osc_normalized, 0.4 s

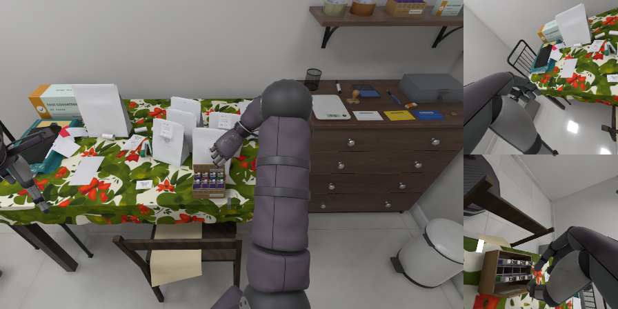R 519 -504 156, 45 9 -89, -19 98 0, 7, tips 15 24 140, 16 58 141, 7 35 80, -9 32 70, -22 32 63. L 584 -3 390, 0 0 -100, -100 0 0, 114, tips 15 24 137, 21 -109 141, 4 -109 141, -13 -110 136, -28 -111 118. Camera 30 -61 837, 50 -51 -70, -72 -70 0

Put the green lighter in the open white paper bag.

[-0.002, 0.001, -0.072, 0.003, 0.001, 0.004, 0.87, 0.000, 0.000, 0.000, 0.000, 0.000, 0.000, 0.000, 0.000, 0.000, 0.000, 0.000, 0.000, 0.000, 0.000, 0.000, 0.000, 0.000, 0.000, 0.000, 0.000, 0.000, -1.00, 0.000, 0.000, 0.000, 0.000, 0.000, 0.000, 0.000, 0.000, 0.000, 0.000, 0.000, 0.000, 0.000, 0.000, 0.000]
